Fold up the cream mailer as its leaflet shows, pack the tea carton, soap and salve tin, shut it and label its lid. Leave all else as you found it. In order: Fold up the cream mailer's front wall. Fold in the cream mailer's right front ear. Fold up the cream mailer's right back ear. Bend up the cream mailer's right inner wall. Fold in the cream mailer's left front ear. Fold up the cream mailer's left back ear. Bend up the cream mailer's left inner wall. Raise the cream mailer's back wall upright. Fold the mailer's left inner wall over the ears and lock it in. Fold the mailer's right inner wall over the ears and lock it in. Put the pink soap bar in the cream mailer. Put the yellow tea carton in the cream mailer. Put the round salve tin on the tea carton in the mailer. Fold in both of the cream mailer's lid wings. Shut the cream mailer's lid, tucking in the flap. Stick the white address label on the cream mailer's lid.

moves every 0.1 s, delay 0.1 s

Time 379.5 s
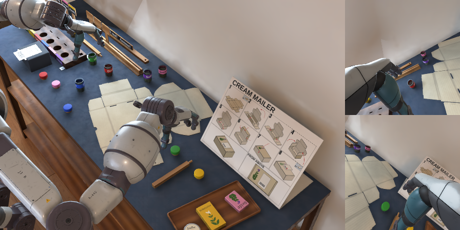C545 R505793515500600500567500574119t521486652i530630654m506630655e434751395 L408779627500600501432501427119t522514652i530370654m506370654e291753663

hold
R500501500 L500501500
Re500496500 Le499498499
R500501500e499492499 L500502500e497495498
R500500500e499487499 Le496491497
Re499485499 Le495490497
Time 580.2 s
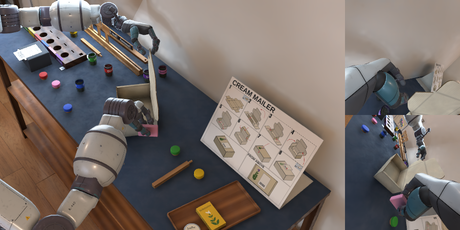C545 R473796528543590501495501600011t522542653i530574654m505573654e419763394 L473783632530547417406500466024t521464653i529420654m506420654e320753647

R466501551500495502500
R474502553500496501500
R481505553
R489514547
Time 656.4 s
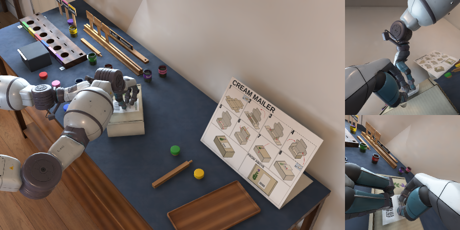C545 R452807572500600500548500588013t521541653i530575655m506575654e403756441 L432799570580559512442581490018t521462653i530423655m506423655e264801594

R490485500 L491469533498502518500t501505500i500494500m500494500
R482490498t500499500i500498499m500499499 L491467537498502519500t500508500i500491500m500491500e511417564
R483503497m500498498 L494466539498502519500t500510500i500490500m500490500
R492506499m500498499 L497476528498501514500t500511500i500489500m500489500
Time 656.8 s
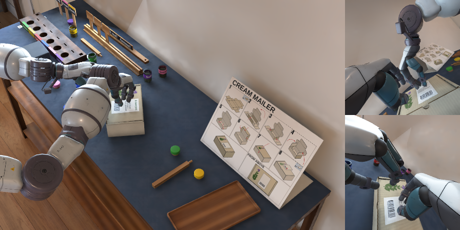C545 R447802571500600500548500588015t521541653i530577655m506577655e403756439 L428788583563577509424564489032t521468653i530416655m506415655e267774620

Ri500499500 Lt500511500i500489500m500489500
Rm500499500 Lt500511500i500489500m500489500
Lt500511500i500490500m500490500
hold
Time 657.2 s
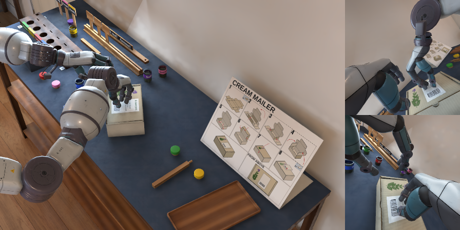C545 R446804571500600500548500588014t521541653i530575655m506576655e403757439 L428784588556582507418557489060t521482653i530401655m506401655e269760628

hold
hold
R500505500 L500488515499500506500
R500509500 L499476530499501512500
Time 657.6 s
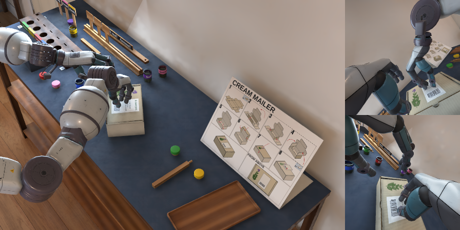C545 R446804571500600500548500588014t521541653i530575655m506575655e403757439 L427784588556583507418556489070t521487653i530397655m506397655e269760628

R500514500 L499467540498501515500
R499516500 L497473535498502515500
R499512500 L498481523498501510500
R499508499
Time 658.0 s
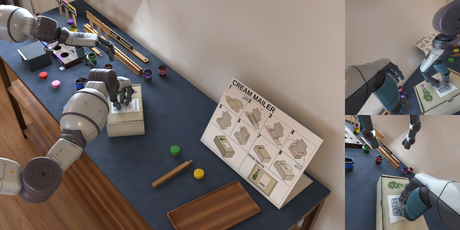C545 R446807571500600500548500588014t521540653i530575654m506575654e402758439 L426772602539592505409539490070t521488653i530397655m506397655e271743635

R498498499t501500500
R496488499t501500500
R489485499
R482490498
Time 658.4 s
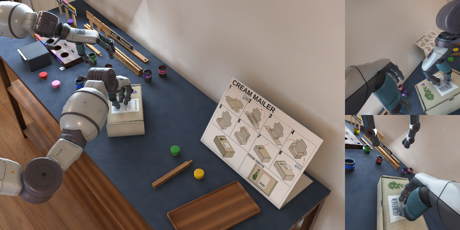C545 R445804571500600500548500588014t521541653i530575655m506575654e402758438 L426772603537593504408537489070t521488653i530397655m506397655e272741636

R483504497
R491512499
R497517500
R500517501e498504499
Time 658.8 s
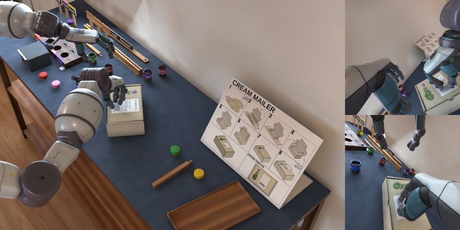C545 R439806570500600500548500588014t521541653i530575655m506575654e402760436 L425772603537593504408538489070t521488653i530397655m506397655e272741636

R501510500
R500506499
R500494496m500502501
R499480493t500497501i500503501m500504501
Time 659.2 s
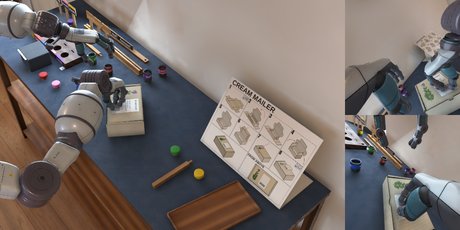C545 R439807571500600500548500588013t521541653i530575654m506575654e402760436 L425772603537593504408538489070t521488653i530397655m506397655e272741636

R498467486t500494500i500507500m500507500
R496463478t500491500i500509500m500509500
R494466468t500490500i500510500m500509500
R494466463t500489500i500510500m500510500e507486465
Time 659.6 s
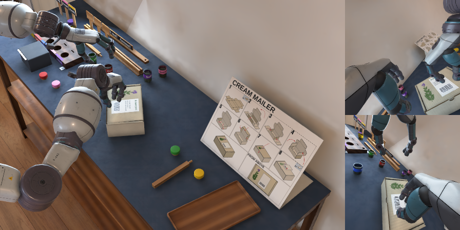C545 R438795564500600500548500588029t521534653i530583655m506583655e404757431 L426772603537593504408537489070t521488653i530397655m506397655e272741636

R494465460t500489500i500510500m500510500e506484462
R495467462t500489500i500511500m500511500e505485464
R495480475t500489500i500511500m500511500
R498493490t500491500i500508500m500508500
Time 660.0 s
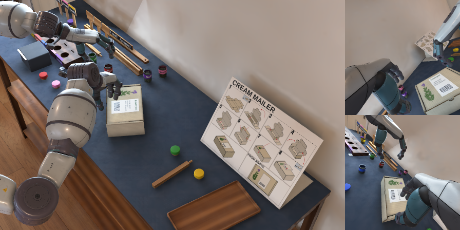C545 R436781548501600500548499588056t521520653i530597655m506597655e406752416 L426772603537593504408537489070t521488653i530397655m506397655e272741636

hold
hold
hold
hold
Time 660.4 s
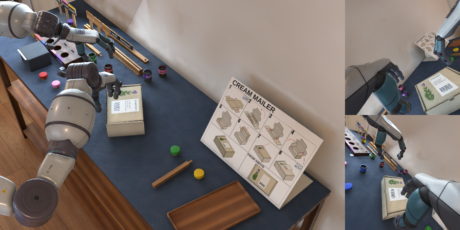C545 R436781548500600500548500588069t521513653i530602655m505603655e406751414 L426772603537593504408537489070t521488653i530397655m506397655e272741636

hold
L499498500
R501501500 L498499500
L499499500
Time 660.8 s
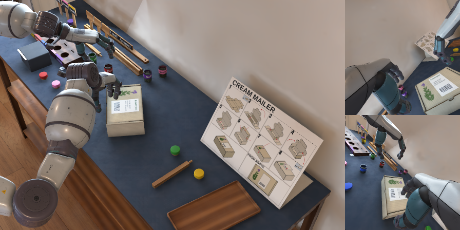C545 R436781547500600500548500588069t521513653i530602655m505603655e406751414 L425771603537593504408537489070t521488653i530397655m506397655e272741636

hold
hold
hold
hold
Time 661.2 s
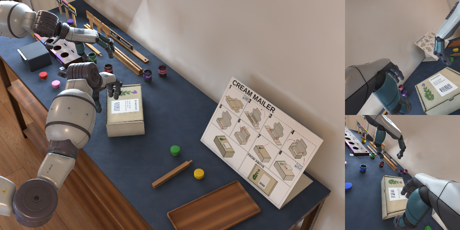C545 R436781547500600500548500588069t521513653i530602655m505603655e406751414 L425771603537593504408537489070t521488653i530397655m506397655e271741636

hold
hold
hold
hold
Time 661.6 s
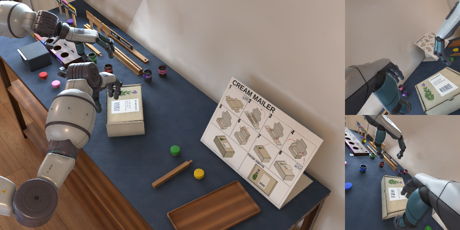C545 R436781547500600500548500588069t521513653i530602655m505603655e406751414 L425771603537593504408537489070t521488653i530397655m506397655e271741636

done
